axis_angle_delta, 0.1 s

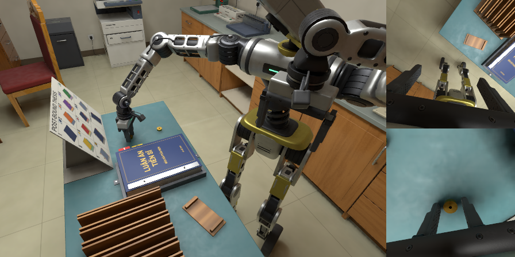R 350 -550 14, 0 0 -100, 83 55 0, 42. L 383 128 433, 0 0 -100, 0 -100 0, 110. Base. Camera 802 208 755, -60 -48 -64, -63 77 1

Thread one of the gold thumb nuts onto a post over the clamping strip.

right position: 0.0 0.0 0.0; rotation: -0.68 0.73 -0.03 0.5; gripper: 0.2
left position: 0.0 0.0 0.0
base: 0.0 0.0 0.0
